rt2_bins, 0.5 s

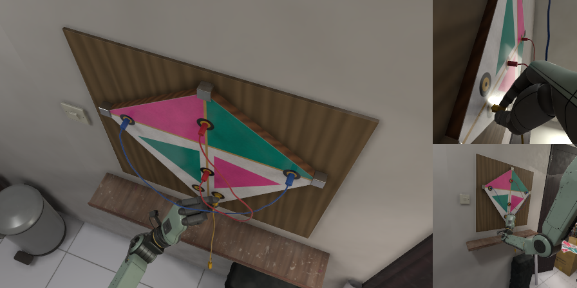R 636 -216 1047, 56 -83 2, 1 3 100, 0, tips 21 44 148, 22 70 150, 8 54 76, -13 51 67. Camera 204 -341 2106, 50 14 -85, 26 -97 0

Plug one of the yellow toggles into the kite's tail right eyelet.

0 134 127 126 128 128 128 254 128 128 128 128 127 127 128 128 128 128 128 128
